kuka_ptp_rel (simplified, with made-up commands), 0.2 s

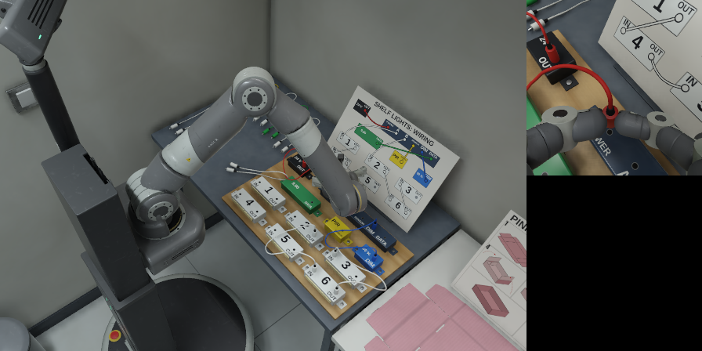R joints 12 44 -32 108 57 88 -80, 612 -150 931, 49 60 -63, 77 -64 0, 5, tips 0 -18 159, 30 92 177, 0 10 162, -30 92 177. Torso joints 752. Base. Camera -218 -824 2187, 40 51 -76, 78 -62 0

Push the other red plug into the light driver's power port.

PTP_REL {A1 1.23, A2 2.38, A3 1.37, A4 -0.56, A5 1.14, A6 0.09, A7 -1.63}
GRIP(0.0)
SET_index({index_x 0.0, index_y 1.9, index_z -0.4})
SET_ring({ring_x 0.0, ring_y 1.9, ring_z -0.4})
